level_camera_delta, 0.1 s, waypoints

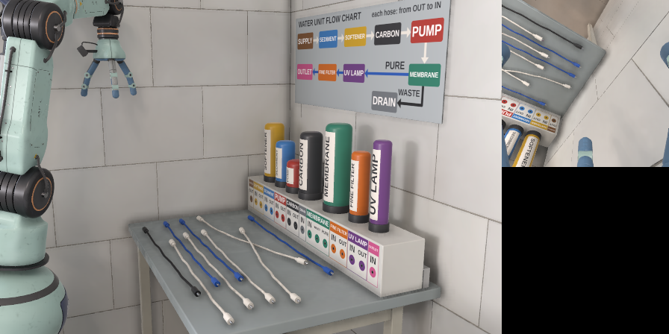R -405 79 1497, 0 100 0, -39 0 92, 142, tips 0 -82 147, 71 41 147, -71 41 147. Base. Camera 523, 0 20 98, 100 0 0

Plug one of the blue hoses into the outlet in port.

R500536500500500500500 B500500500
